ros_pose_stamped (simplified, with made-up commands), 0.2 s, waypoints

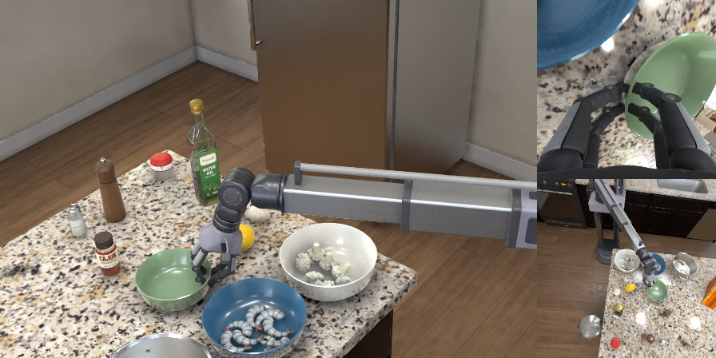R 880 482 35, 24 26 -94, 58 73 35, 0, tips 19 -7 146, 18 9 146, -18 8 146, -18 -10 147. Camera -119 1272 1177, 58 -58 -58, -74 -67 -6
pose: {position: {x: 0.8800, y: 0.4822, z: 0.0347}, orientation: {x: 0.327, y: 0.928, z: 0.164, w: 0.072}}
gripper: {position: 0.0004}
thumb: {thumb_x: 0.0186, thumb_y: -0.0073, thumb_z: 0.1462}
index: {index_x: 0.0184, index_y: 0.0091, index_z: 0.1461}
middle: {middle_x: -0.0184, middle_y: 0.0077, middle_z: 0.1462}
ring: {ring_x: -0.0184, ring_y: -0.0097, ring_z: 0.1466}

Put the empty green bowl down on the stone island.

pose: {position: {x: 0.8802, y: 0.4821, z: 0.0346}, orientation: {x: 0.327, y: 0.928, z: 0.164, w: 0.073}}
gripper: {position: 0.0042}
thumb: {thumb_x: 0.0186, thumb_y: -0.0100, thumb_z: 0.1452}
index: {index_x: 0.0184, index_y: 0.0119, index_z: 0.1452}
middle: {middle_x: -0.0184, middle_y: 0.0097, middle_z: 0.1452}
ring: {ring_x: -0.0184, ring_y: -0.0107, ring_z: 0.1456}
